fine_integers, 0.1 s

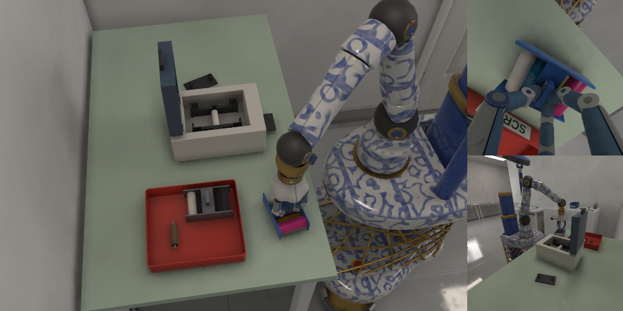R 388 140 63, -1 -1 -100, -12 99 -1, 4, tips 0 -13 145, 5 7 142, -5 7 143. Base. Camera 625 703 1137, -11 -57 -82, -98 21 -2
38779,13983,6339,1925,-31294,137,450,0,-1337,14534,544,682,14218,-546,671,14271,0,0,0

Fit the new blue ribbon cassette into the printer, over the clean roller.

39091,13050,9030,750,-31338,125,1030,0,813,13285,-1307,-718,12767,1356,-778,12720,-8,10,1
